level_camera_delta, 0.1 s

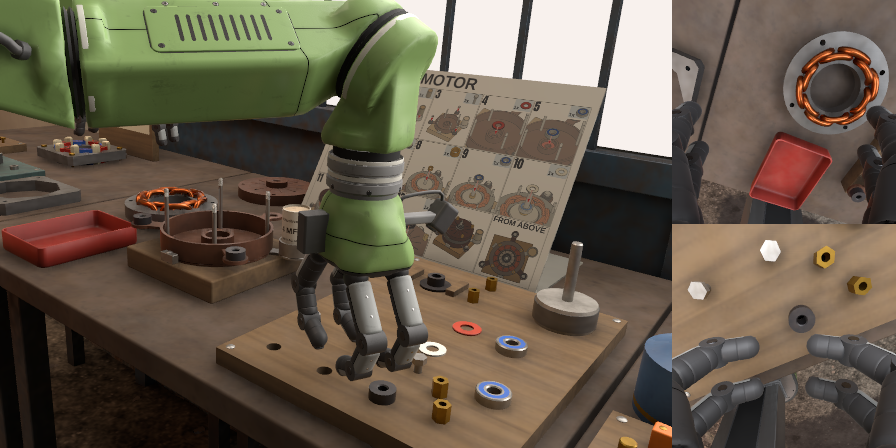R 27 272 482, -1 100 0, 46 0 -89, 33, tips 18 -25 131, 18 24 131, -18 24 131, -18 -24 131. L -328 182 1015, 0 100 0, 96 0 -27, 126, tips 18 74 147, 18 -74 147, -18 -74 147, -18 74 147. Base. Camera 307, 2 30 95, 100 -6 0

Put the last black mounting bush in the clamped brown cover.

R509514492500500500501t500500501i500500500m500500500r500500501 L500500501500500500500 B500500500
